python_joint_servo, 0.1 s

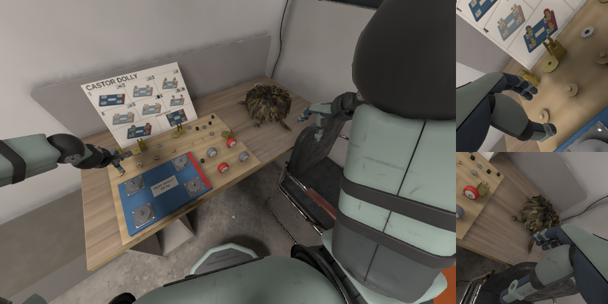R joints 157 -13 -60 124 -56 -13 -16, 421 -353 251, 0 0 -100, 100 0 0, 81, tips 13 -10 103, 18 89 104, 3 90 105, -11 90 102. L joints 133 41 27 106 43 14 -14, 546 327 82, 0 0 -100, -94 -35 1, 52, tips 13 -7 104, 20 -71 105, 6 -71 105, -9 -34 54. Torso joints 618. Base. Camera 127 -16 594, 60 -14 -79, -22 -97 0
right.servo_j([2.743, -0.233, -1.052, 2.159, -0.979, -0.226, -0.288])
right.gripper.move(0.081)
right.move_thumb(0.013, -0.010, 0.103)
right.move_index(0.018, 0.089, 0.104)
right.move_middle(0.003, 0.090, 0.105)
right.move_ring(-0.011, 0.090, 0.102)
left.servo_j([2.328, 0.718, 0.477, 1.852, 0.757, 0.239, -0.242])
left.gripper.move(0.052)
left.move_thumb(0.013, -0.007, 0.104)
left.move_index(0.020, -0.071, 0.105)
left.move_middle(0.006, -0.071, 0.105)
left.move_ring(-0.009, -0.034, 0.054)
torso.move(0.618)
base.move(0.000, 0.000, 0.000)

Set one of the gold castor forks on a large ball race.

right.servo_j([2.745, -0.234, -1.054, 2.160, -0.980, -0.229, -0.288])
left.servo_j([2.227, 0.673, 0.493, 1.589, 0.686, 0.116, -0.360])
left.gripper.move(0.050)
left.move_middle(0.006, -0.070, 0.105)
left.move_ring(-0.009, -0.034, 0.055)
